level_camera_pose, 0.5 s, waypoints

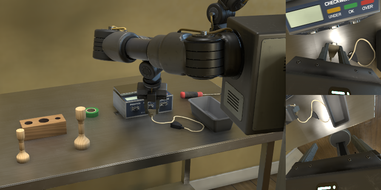R 266 562 1582, 0 100 0, 97 0 24, 110. L 44 765 1689, 2 96 28, 100 0 -6, 31. Camera 821, 0 38 92, 100 -1 0
R567641645500600500597500524110 L511691672502596528600500494031

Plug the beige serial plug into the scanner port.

L528692682491596526593500536000
